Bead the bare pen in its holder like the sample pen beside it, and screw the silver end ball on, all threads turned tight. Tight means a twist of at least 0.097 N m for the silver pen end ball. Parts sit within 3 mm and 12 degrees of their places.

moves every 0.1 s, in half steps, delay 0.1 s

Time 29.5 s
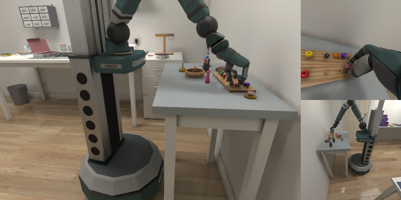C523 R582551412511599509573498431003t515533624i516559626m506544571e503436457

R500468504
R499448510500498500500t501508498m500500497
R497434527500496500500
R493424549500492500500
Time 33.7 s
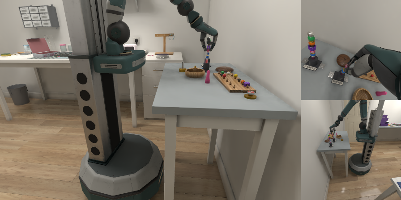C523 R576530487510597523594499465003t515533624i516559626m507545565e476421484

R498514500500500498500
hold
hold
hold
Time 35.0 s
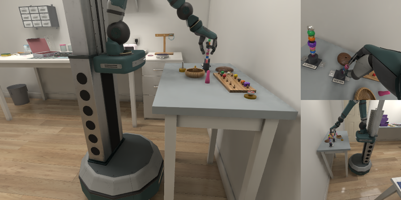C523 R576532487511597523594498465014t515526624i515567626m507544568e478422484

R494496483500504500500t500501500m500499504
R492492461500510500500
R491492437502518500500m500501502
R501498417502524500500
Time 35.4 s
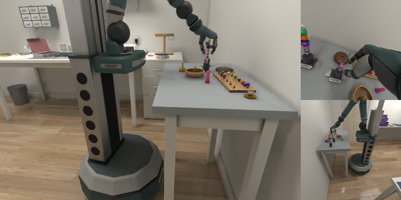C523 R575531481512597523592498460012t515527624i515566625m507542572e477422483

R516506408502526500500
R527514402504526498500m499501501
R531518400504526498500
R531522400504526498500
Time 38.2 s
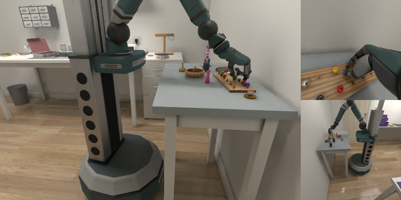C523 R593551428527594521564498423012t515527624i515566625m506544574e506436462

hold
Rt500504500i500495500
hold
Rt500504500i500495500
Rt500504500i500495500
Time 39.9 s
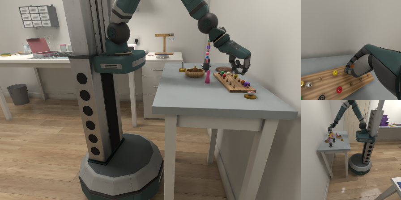C523 R593543429528594521564498423002t515533624i516558625m507544568e503433464

R475426569500488500500m500500499
R473432581500486500500
R471438588500484500500m500500501
R470444592500484502500t501505499
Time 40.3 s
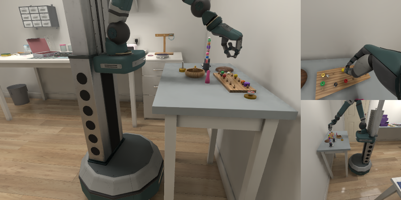C523 R587528443526594522570497429003t515533624i516558625m507544567e489425473

R468446594502482502500t501506499i501495499
R468448594502482500500i501495498m500500499
R469454598502480500500t500507498i501493498
R467462600500478502500m500500498
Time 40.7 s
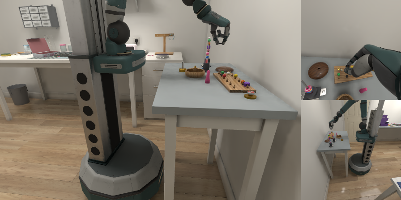C523 R580516462523594526579497438002t516533624i516558625m507544567e473421481

R470474596500478502500
R473486587502480500500
R480496571502484500500
R487500550502490502500
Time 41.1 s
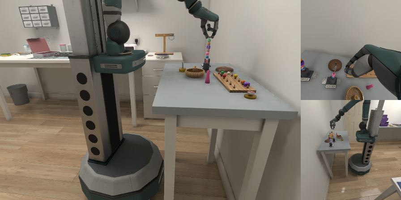C523 R574512480519594528587497451002t515534624i516558626m507544565e461420484

R493502529502494502500t501506499i501494498
Rt501504499i501496499
Rm500500501
Rm500500502
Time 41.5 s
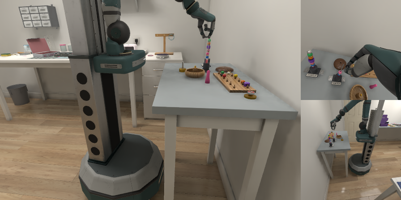C523 R572512485517594530589498454003t515533624i516558626m507544565e459420484

hold
hold
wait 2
R511502505500498500500
R519506510
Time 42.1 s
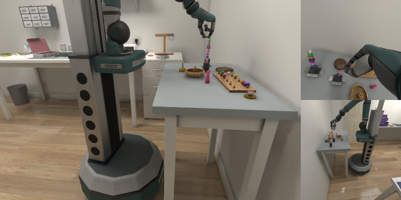C523 R572512485517594530589498454003t516533624i516558626m507544567e459420484

R521512510500498500500
R515516506500498500500
R508516503
R502520502
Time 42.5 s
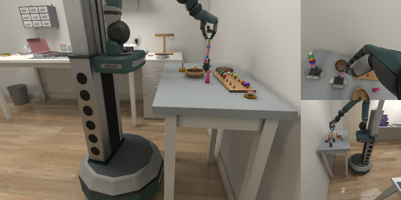C523 R576514487516594530589499455003t516533624i516558626m507544567e465420484

R500530500
R500544500
R500556500
R498558500
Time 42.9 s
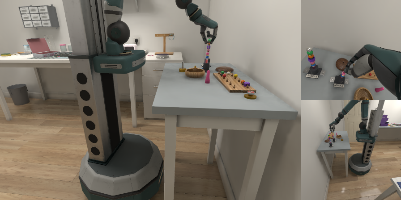C523 R576521487516594530590499456003t516533624i516558626m507544567e469421484

R498542498
R498526498
R498512498
R500504500
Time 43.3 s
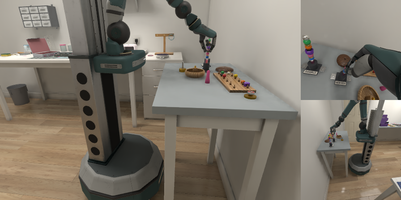C523 R576530487516594530590499456003t516533624i516558626m507544567e476421484

hold
hold
hold
Rt501503499i500496499
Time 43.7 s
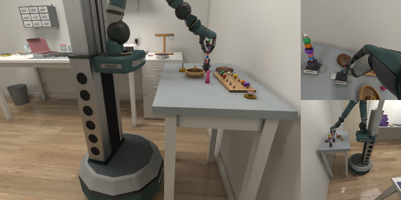C523 R576530487516594530590499456003t516533624i516558626m507544567e476422484

Rt500501500i500499500
Rt500499500i500501500
Rt500497500i500503500
Rt500495500i500505500
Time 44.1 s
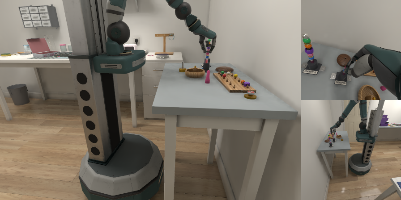C523 R576530487516594530590499456004t516532624i516559626m507544567e476422484

Rt500490500i500512499m500500502
Rt499493500i499509499
Rm500500502
Rm499499505
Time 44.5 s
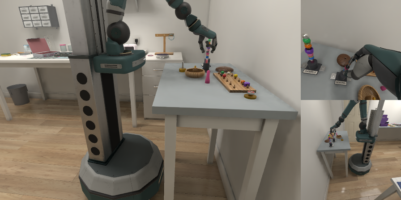C523 R576530487516594530590499456018t515524624i516569625m507544569e476422484

Rm500500502
R500500496m500500502
R494496487500504500500i500499500m500500502
R489492473500506500500t500501500m500500502
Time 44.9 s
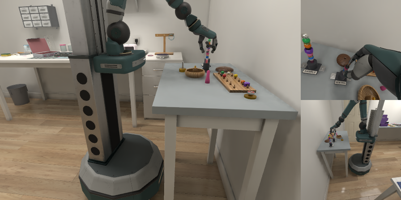C523 R576530487517594530589499455018t515523624i515570625m507544572e476422484

R486492447498512500500m500500502
R489494421498516500500
R506502405496518502500
R521510399494516505500
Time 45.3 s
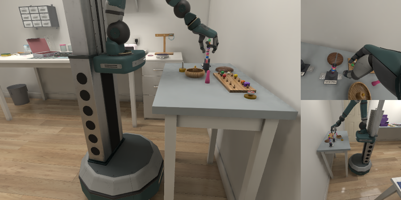C523 R574529474519594527585498447017t515524624i515570625m507543574e473421483

R529518394492514505500
R529518394492514505500
R526518392492512505500
R529520394492510505500
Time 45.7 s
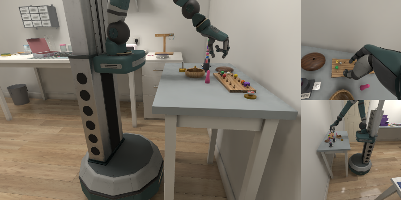C523 R580532453518596521579499438017t515524624i515570625m507543574e482423478

R529522394492510505500
R529524394492508505500
R527526394492508503500
R525528401494508503500
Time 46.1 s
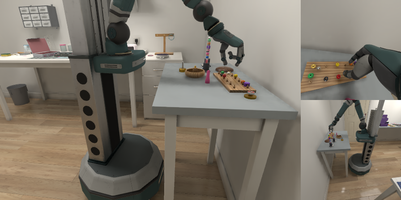C523 R586537432515598516575499433017t515524624i515570625m507543574e493428470

R521530413494506503500
R514530430494504503500
R507524453
R503516472498502500500
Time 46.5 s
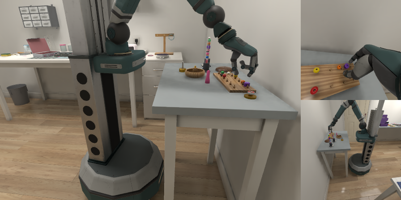C523 R590543415514598512572498431017t515524624i515570625m507543574e502434461

R500510486
hold
hold
hold
hold
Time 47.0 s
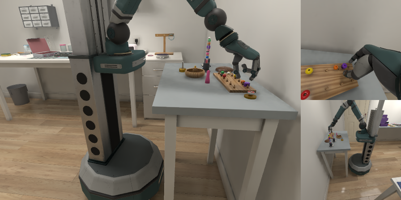C523 R590545413514598511572498430017t515524624i515570625m507543574e504436459

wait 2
R508506499
R516512498500498500500
R516522498
R512526499
